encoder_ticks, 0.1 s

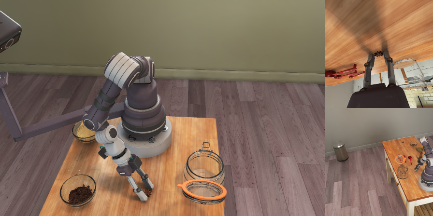R joints 23 54 -36 129 -57 3 90, 198 -64 18, 33 35 -88, -73 69 0, 25. Camera 637 -172 647, -73 27 -62, 35 94 -2
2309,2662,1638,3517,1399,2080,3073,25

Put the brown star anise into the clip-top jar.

2307,2651,1634,3521,1400,2088,3075,22
